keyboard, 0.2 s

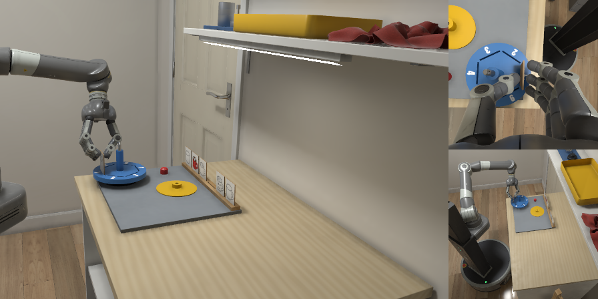R -385 428 1296, 16 87 -47, -89 -8 -45, 12, tips 0 -19 176, 30 16 178, 0 16 178, -30 16 178. Base. Camera 541, 2 29 96, 100 -5 0

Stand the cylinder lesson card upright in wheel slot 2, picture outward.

-
